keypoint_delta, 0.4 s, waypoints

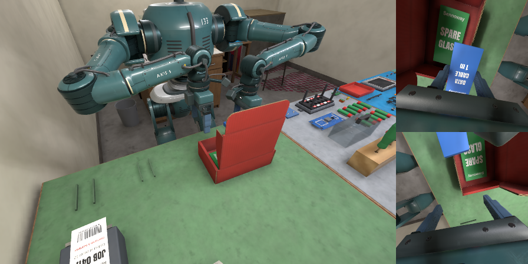R 4 369 497, 3 100 -6, 38 -7 -92, 96. L 160 413 548, -5 100 -8, -42 5 91, 55. Base. Camera 1330, -1 64 77, 100 1 0

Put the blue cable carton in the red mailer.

R500500500 L471512430499496509489504514 B500500500
